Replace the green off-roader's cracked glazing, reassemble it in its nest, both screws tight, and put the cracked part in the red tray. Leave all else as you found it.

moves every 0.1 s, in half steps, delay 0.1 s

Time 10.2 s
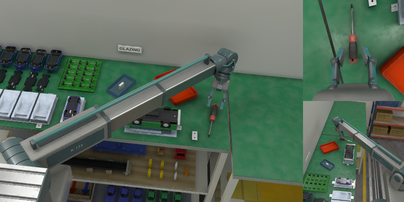C548 R595816534490592462404500527046e580764541

hold
hold
hold
R497508492488500503500
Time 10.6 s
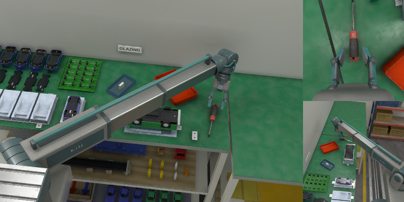C548 R595818536490592462404500527046e581765542

R495518488478500506500
R495530488479500508500
R498536494486500505500
R498536496
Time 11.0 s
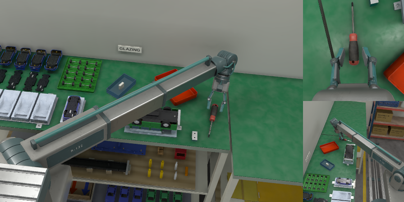C548 R595822534487587453404500527046e582770545

R500536498
R500526500
hold
hold
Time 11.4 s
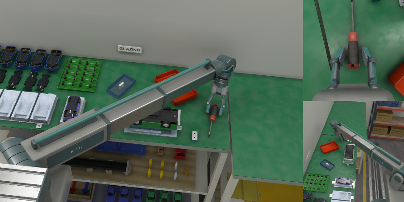C548 R595827534487587452404500527046e582776546

hold
R500500500500500500477
hold
hold
hold
